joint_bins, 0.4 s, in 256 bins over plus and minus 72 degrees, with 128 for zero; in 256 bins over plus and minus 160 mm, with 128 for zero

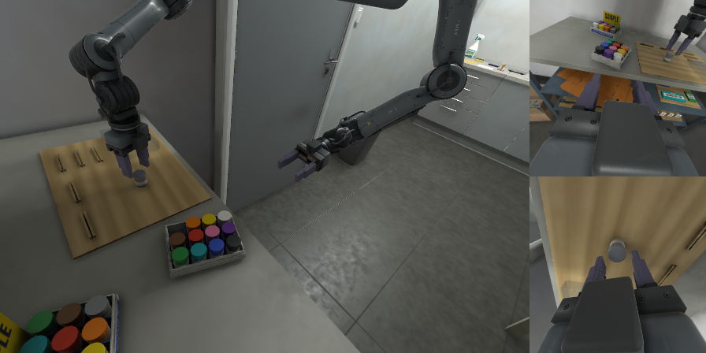R joints -6 53 0 68 -68 -31 -3, 312 -590 67, 0 0 -100, 88 -47 0, 48. L joints 29 10 -116 71 48 -6 46, 332 -160 103, 57 -79 -21, -81 -59 0, 60. Torso joints 653. Base. Camera 876 -345 527, -76 16 -63, 9 99 14

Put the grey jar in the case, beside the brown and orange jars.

130 126 125 123 132 128 123 22 128 128 128 128 128 128 128 162 128 128 128 128
